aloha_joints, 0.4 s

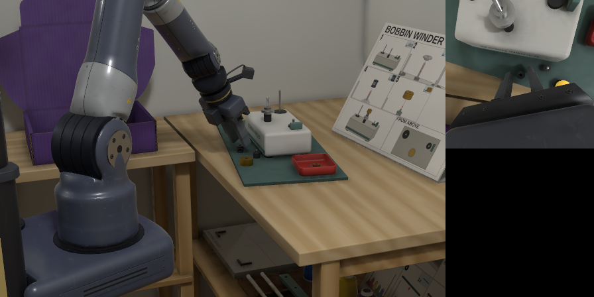R joints -20 29 104 -26 23 -136, 517 130 840, 47 -1 -88, -3 -100 -1, 33. Torso joints 400. Base. Camera -562 -1095 1337, 61 73 -30, 76 -65 -2
[-0.356, 0.506, 1.814, -0.452, 0.396, -2.373, 0.30, 0.400, 0.000, 0.000, 0.000]

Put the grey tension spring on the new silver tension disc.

[-0.356, 0.536, 1.823, -0.498, 0.361, -2.324, 0.30, 0.400, 0.000, 0.000, 0.000]
